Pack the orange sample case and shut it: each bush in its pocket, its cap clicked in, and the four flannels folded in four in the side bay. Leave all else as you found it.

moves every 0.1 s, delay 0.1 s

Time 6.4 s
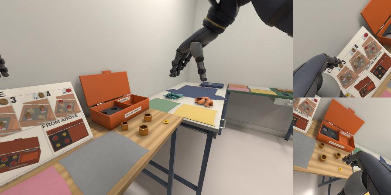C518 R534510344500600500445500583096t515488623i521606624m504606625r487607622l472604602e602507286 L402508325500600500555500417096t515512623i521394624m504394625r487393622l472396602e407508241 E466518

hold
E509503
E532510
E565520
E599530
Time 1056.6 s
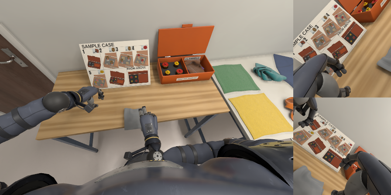C558 R497640306489575565487434574060t515509624i524584625m506585626r490540566l478539559e586623265 L438630326503600508470509405030t515476624i524431625m506431625r490459566l479460559e369577245 E492558

R488524481509502501500e483509489
R487526480510502502500e480509486
R487526484509503502500e479509486
R489525488507503501500e479508489
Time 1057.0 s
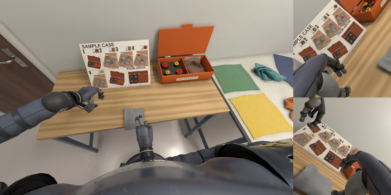C558 R491651299489565575491424565060t515509624i524584625m506585626r490540566l478539559e578627259 L438630326503600508470509405030t515476624i524431625m506431625r490459566l479460559e369577245 E492558

R490524493506503501500
R491523497505503500500
R493520499504502500500
R495515500503502500500
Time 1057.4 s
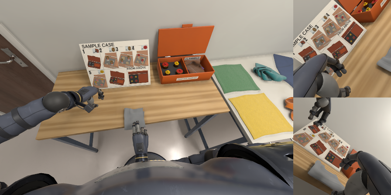C558 R488660297492559581494419558060t515509624i524584625m506585626r490540566l478539559e570629256 L438630326503600508470509405030t515476624i524431625m506431625r490459566l479460559e369577245 E492558

R497509499
hold
R500500500500500500500
hold
R500500501
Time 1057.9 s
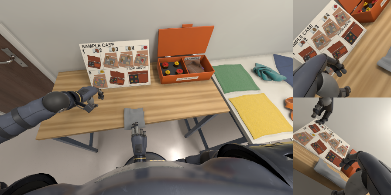C558 R487662297493557582495418557060t515509624i524584625m506585626r490540566l478539559e567630255 L438630326503600508470509405030t515476624i524431625m506431625r490459566l479460559e369577245 E492558

R499502506
R497504512
R496505517
R496504520
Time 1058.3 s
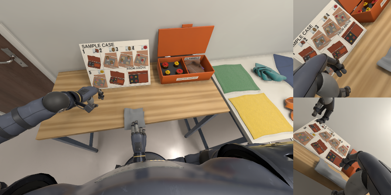C558 R486663301493557582495418557060t515509624i524584625m506585626r490540566l478539559e566630257 L438630326503600508470509405030t515476624i524431625m506431625r490459566l479460559e369577246 E492558

R497502519
R498500515
R499500509
hold
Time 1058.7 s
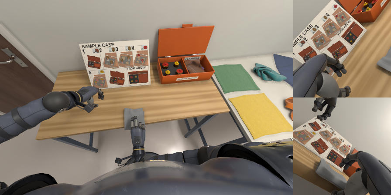C558 R485664308493557582495418557060t515509624i524584625m506585626r490540566l478539559e565629260 L438630326503600508470509405030t515476624i524431625m506431625r490459566l479460559e369577245 E492558

hold
hold
R500498499t500510500i500492500m500491500
R500497499t500514500i500488500m500488500
R500496499i500488500m500488500
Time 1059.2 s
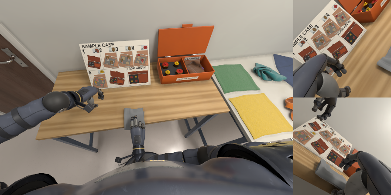C558 R485663308493557582495418557046t515517624i524578625m506578626r490540566l478539559e566629260 L438630326503600508470509405030t515476624i524431625m506431625r490459566l479460559e369577245 E492558

R500496499t500505500i500498500m500497499
R500496499t501517496i499492498m500492497r500501498l501500498
R500497499t500500499i500498500m500498500r500501500l501500500
R500497500t501514496i499490498m499490498r500500499l501500499e501499504
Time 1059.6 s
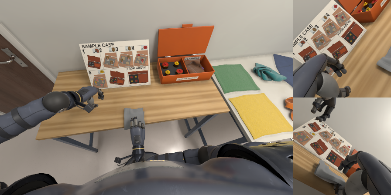C558 R485662307493558581495418557025t515529623i523569624m506569624r490541565l479539558e566629260 L438630326503600508470509405030t515476624i524431625m506431625r490459566l479460559e369577245 E492558

R500496501t501511498i500492499m499492499r500500497l500500498
R500496501t501514497i499491498m500491497r500500497
Rt499489503i501506502m501506502r500500502l500500502
R500498500i501509502r500500502l500500502
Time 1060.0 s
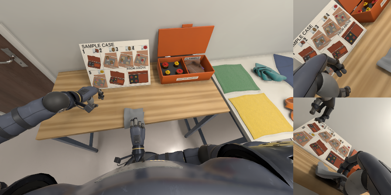C558 R485661307493558581495418557009t516538621i523562624m506562623r490540563l479539557e566629261 L438630326503600508470509405030t515476624i524431625m506431625r490459566l479460559e369577245 E492558

R500499500
Rr500500501l500500501
hold
hold
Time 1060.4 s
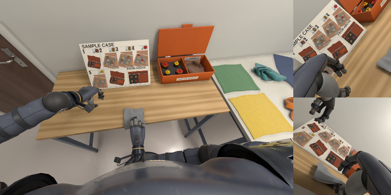C558 R484660308493557582495418557032t515523624i524570625m507570625r490540566l479539560e566629261 L438630326503600508470509405030t515476624i524431625m506431625r490459566l479460559e369577245 E492558

hold
Rt500504500i500496500m500496500
R500501499t500505500i500495500m500495500
R500502499i500495500m500495500
R500502499t500504500i500495500m500495500
R500502499t500504500i500495500m500495500
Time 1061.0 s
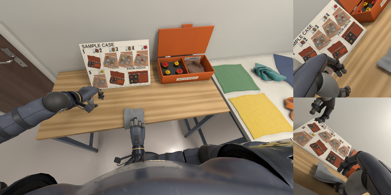C558 R484661307493557582495418557023t515528624i524566625m507565625r490540566l479539560e566629261 L438630326503600508470509405030t515476624i524431625m506431625r490459566l479460559e369577245 E492558

R501502499i500495500m500495500
R501502499t500504500i500494500m500494500
R500502499t500504500i500494500m500495500
R500501499t500504500i500494500m500494500
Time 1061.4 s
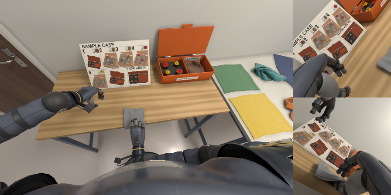C558 R485662307493557582495418557012t515532624i524559626m507558626r490540566l479539560e566629261 L438630326503600508470509405030t515476624i524431625m506431625r490459566l479460559e369577245 E492558

R500501498t500504500i500494500m500494500
R500502498t500504500i500494500m500494500
Rt500504500i500494499m500494499
Rt500505500i500493498m500494499
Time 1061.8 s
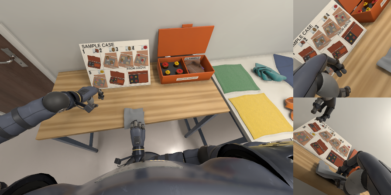C558 R485662306493557582495418557002t515535625i524553626m507552626r490540566l479539560e566629260 L438630326503600508470509405030t515476624i524431625m506431625r490459566l479460559e369577245 E492558

Rt500506499
Rt501511497i498494498m499494497
Rt503528489i495487495m497486492r500500497l500500498
Rt505542477i492480490m496479486l501500497
Rt506545474i491478488m496477485
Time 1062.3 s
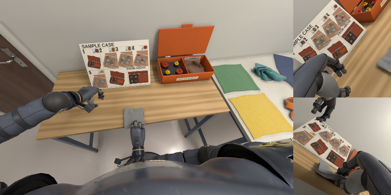C558 R485662306493557582495418557000t515535625i525549625m509551626r490540565l478539559e566629260 L438630326503600508470509405030t515476624i524431625m506431625r490459566l479460559e369577245 E492558

Rt506546474r500500497l501501497
Ri491478488m496476485
Rr500500497l500500498
Rr500500497l500500498
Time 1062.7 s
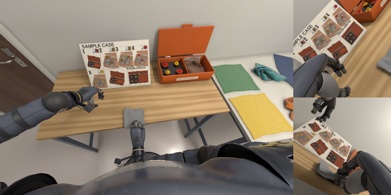C558 R485662306493557582495418557000t515536625i525549625m506551627r490540561l479540555e566629260 L438630326503600508470509405030t515476624i524431625m506431625r490459566l479460559e369577245 E492558

Rl500500498
Rr500501497l500501498
Rl500501498
R500498501499500500500
R500492504496500500500r499501499
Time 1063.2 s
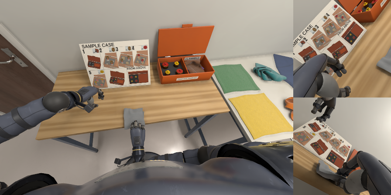C558 R485662306493558581495418557000t515535625i525549625m507550627r491541557l479541552e566629260 L438630326503600508470509405030t515476624i524431625m506431625r490459566l479460559e369577245 E492558

R500486506494500500500r499501499l500501499
R499482508492500499500
R499480509491500499500r500501499
R499479510490500499500
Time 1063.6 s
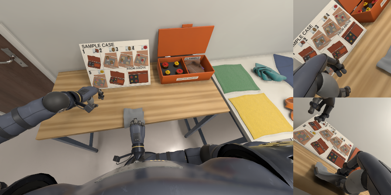C558 R484657309493566575494425565000t514535625i525548625m507550627r490542556l478542551e569629262 L438630326503600508470509405030t515476624i524431625m506431625r490459566l479460559e369577245 E492558

R499480509490500499500r500501499e504497509
R499479510490500499500
R500479511490500499500t507547474
R502480511490500499500
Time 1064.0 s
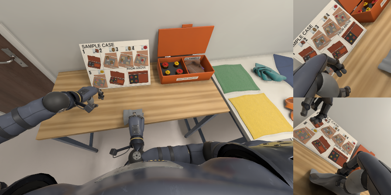C558 R484648313494576564493435576000t514535625i525548625m507550627r490543556l478542551e570628265 L438630326503600508470509405030t515476624i524431625m506431625r490459566l479460559e369577245 E492558

R503480512489500499500
R504481512488500499500
R504481512488499499500
R505481512488499499500
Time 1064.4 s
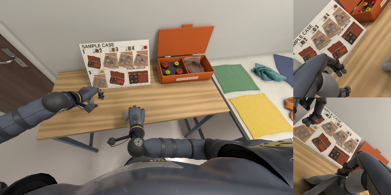C558 R485641317495586551492449586000t514535625i524548625m507550627r490543556l478542551e569627268 L438630326503600508470509405030t515476624i524431625m506431625r490459566l479460559e369577245 E492558

R505481513487500499500t508547473e494496515
R506482513487500498500
R505482512488500498500
R504484510489499499500
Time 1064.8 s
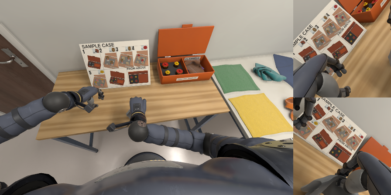C558 R488633322497594534491466594000t514535625i524548625m507550627r490543556l478542551e566626274 L438630326503600508470509405030t515476624i524431625m506431625r490459566l479460559e369577245 E492558

R503487508492499500500
R503494504496500499500
R501498501
hold
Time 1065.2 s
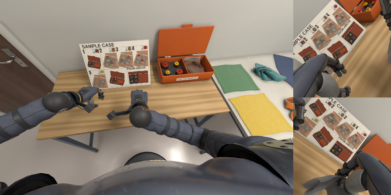C558 R489629324498597524489476596000t514535625i524548625m507550627r490543556l478542551e564625277 L438630326503600508470509405030t515476624i524431625m506431625r490459566l479460559e369577245 E492558

hold
hold
hold
hold
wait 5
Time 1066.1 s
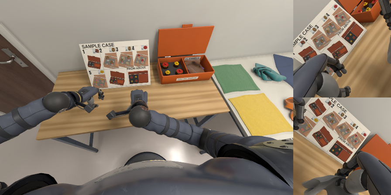C558 R489629324498597524490475596000t514535625i524548625m507550627r490543556l478542551e564625277 L438630326503600508470509405030t515476624i524431625m506431625r490459566l479460559e369577245 E492558

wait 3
R502500500499500500500
R508499502t507545476i492481490m497478485
R516498504498499500500t506543478i493482491m497479486
R525497506497498500500t506541479i493483491m497479487
R532496507497498500500t506540481m497480488e531494503
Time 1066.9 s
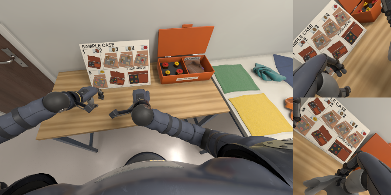C558 R493629325498597522489478597000t514535625i524548625m507550627r490543556l478542551e570624277 L438630326503600508470509405030t515476624i524431625m506431625r490459566l479460559e370577245 E492558

R537496508496497499500i494483492
R539495509496497499500t506539482i494484492m497481488
R539495509496497499500
R539496509496497499500t506539482
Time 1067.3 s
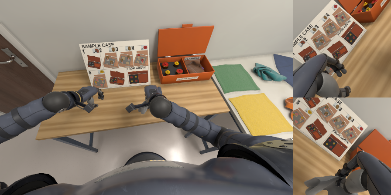C558 R509627329498599517485483597000t513535626i523548625m507550627r490543556l478542551e585620277 L438630326503600508470509405030t515476624i524431625m506431625r490459566l479460559e369577245 E492558

R539496509495498499500
R539495509496498499500t506538482e539479497
R539495509496498499500e540477496
R540496509496497499500
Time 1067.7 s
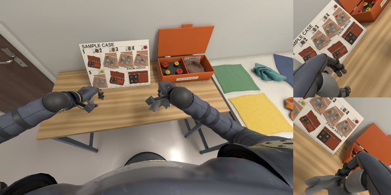C558 R525625332499599511481489598000t514535626i524548625m507550627r490543556l478542551e602612275 L438630326503600508470509405030t515476624i524431625m506431625r490459566l479460559e369577245 E492558

R540497508496497499500m497482489
R540497508497498500500
R539497508497498500500
R539497508497498499500
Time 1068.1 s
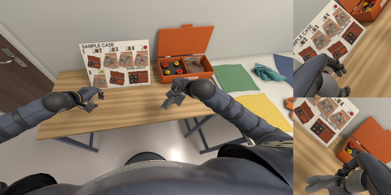C558 R542624336499600505477494597000t514535626i524548625m507550627r490543556l478542551e617600270 L438630326503600508470509405030t515476624i524431625m506431625r490459566l479460559e369577245 E492558

R540497508497498499500
R540498508497498499500t505538483
R540498507497498499500
R540499506498498499500
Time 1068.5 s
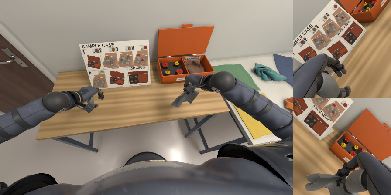C558 R559623339500600501474499596000t514535626i524548625m507550627r490543556l478542551e629585263 L438630326503600508470509405030t515476624i524431625m506431625r490459566l479460559e369577245 E492558

R540499506498498500500
R540499506498498500500
R540499507498498499500
R539499507498498499500e508472490
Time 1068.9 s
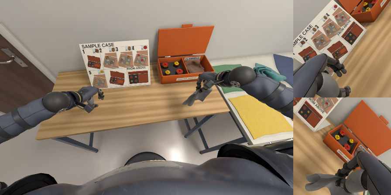C558 R576622341501600498471502596000t514535626i524548625m507550627r490543556l478542551e637565258 L438630326503600508470509405030t515476624i524431625m506431625r490459566l479460559e369577245 E492558

R539498507498498499500e503495486
R539499506498498499500e500509485
R538499505498498499500e499511488
R535499505e499507492
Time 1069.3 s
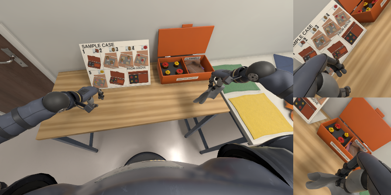C558 R593622344502600495468505595000t514535626i524548625m507550627r490543556l478542551e637566253 L438630326503600508470509405030t515476624i524431625m506431625r490459566l479460559e369577245 E492558

R529499505499499499500
R521500504499499499500
R511500502
hold
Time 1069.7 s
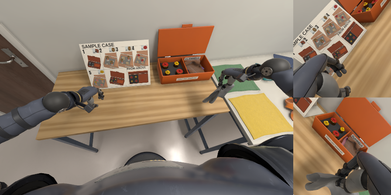C558 R604622346502600494466507594000t514535626i524548625m507550627r490543556l478542551e637567251 L438630326503600508470509405030t515476624i524431625m506431625r490459566l479460559e369577245 E492558

hold
R500500499
hold
B501500500
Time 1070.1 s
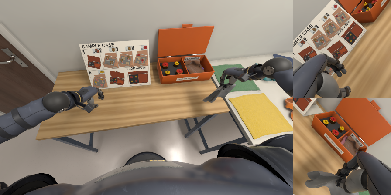C558 R604622346503600494466507594000t514535626i524548625m507550627r490543556l478542551e637568251 L438630326503600508470509405030t515476624i524431625m506431625r490459566l479460559e369577245 E492558

B509500500
B524500500
B540500500
R499503507499499500500 B550500500
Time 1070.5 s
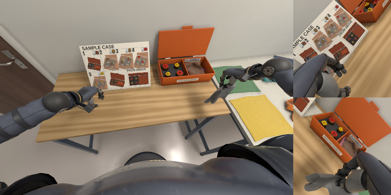C558 R604621347503600494466506594000t514535626i524548625m507550627r490543556l478542551e637568253 L438630327502600509470509405030t515476624i524431625m506431625r490459566l479460559e369577248 E492558

B552500501
B547500501
B535500500
B518500500
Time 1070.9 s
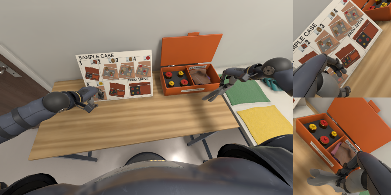C558 R604622345503600493465508594000t514535626i524548625m507550627r490543556l478542551e637567249 L438631326503600508470508405030t515476624i524431625m506431625r490459566l479460559e370577243 E492558

hold
hold
hold
hold
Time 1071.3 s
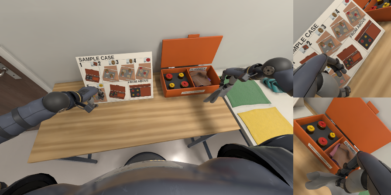C558 R604621346503600494466507594000t514535626i524548625m507550627r490543556l478542551e637567252 L438630327503600508470509405030t515476624i524431625m506431625r490459566l479460559e369577247 E492558

hold
hold
hold
hold
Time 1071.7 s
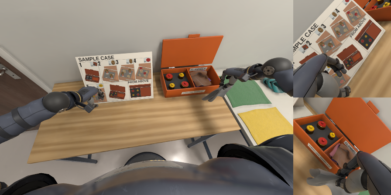C558 R604622346503600493466507594000t514535626i524548625m507550627r490543556l478542551e637567251 L438630326503600508470509405030t515476624i524431625m506431625r490459566l479460559e369577245 E492558

hold
hold
hold
hold
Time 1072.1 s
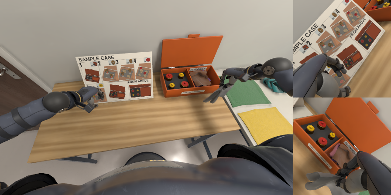C558 R604622346503600493466507594000t514535626i524548625m507550627r490543556l478542551e637567251 L438630326503600508470509405030t515476624i524431625m506431625r490459566l479460559e369577245 E492558

hold
hold
hold
hold
